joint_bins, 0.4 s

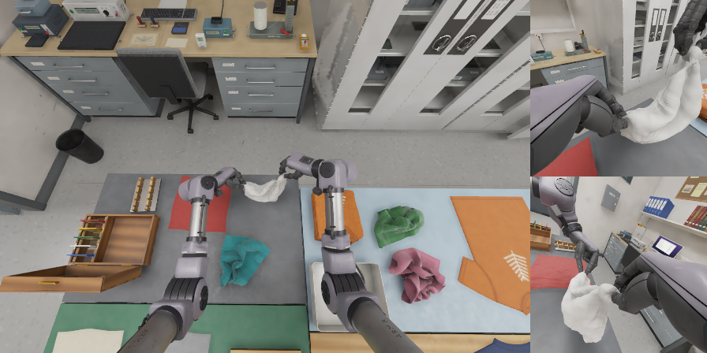R joints 16 -4 94 42 -79 -40, 542 -88 1070, 3 36 -93, 66 69 29, 0, tips 16 42 122, 21 57 125, 5 53 124, -12 43 56, -28 40 51. L joints 15 -4 77 40 -62 -17, 548 84 978, -10 -56 -82, -95 30 -9, 0, tips 15 -37 125, 21 -52 126, 5 -49 124, -12 -43 56, -28 -40 51. Torso joints 681. Base. Camera 220 -2 1772, 41 -1 -91, -3 -100 0

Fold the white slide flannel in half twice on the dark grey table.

129 130 144 156 120 135 0 128 128 128 128 128 128 128 128 128 128 128 128 128 128 128 124 124 123 136 141 147 0 128 128 128 128 128 128 128 128 128 128 128 128 128 128 128 128 128 128 128
